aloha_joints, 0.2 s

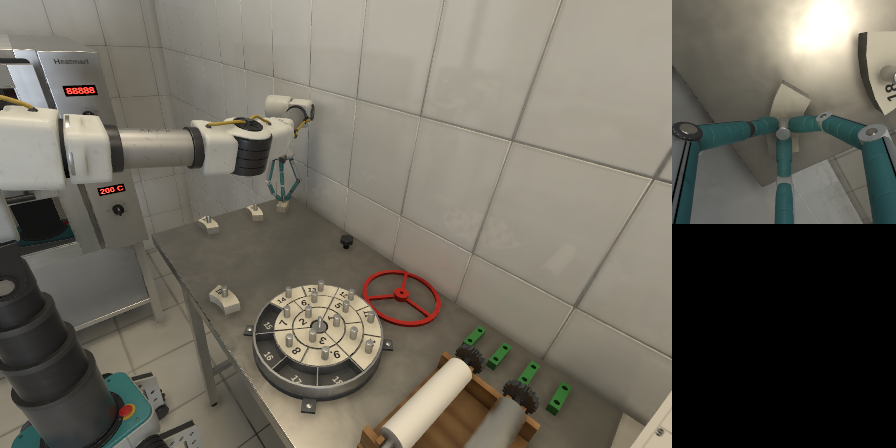R joints 82 18 -76 49 -106 90 100, 707 -90 43, 4 0 -100, -33 94 -2, 9, tips 0 -12 199, 10 6 199, -8 5 199. Torso joints 371. Base. Camera 6 -819 543, 70 50 -51, 61 -79 7
[1.428, 0.315, -1.325, 0.853, -1.846, 1.574, 1.743, 0.05, 0.000, -0.012, 0.199, 0.010, 0.006, 0.199, -0.008, 0.005, 0.199, 0.371, 0.000, 0.000, 0.000]

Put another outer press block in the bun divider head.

[1.446, 0.320, -1.321, 0.867, -1.839, 1.595, 1.750, 0.00, 0.000, -0.005, 0.197, 0.001, 0.000, 0.196, 0.001, -0.001, 0.195, 0.371, 0.000, 0.000, 0.000]
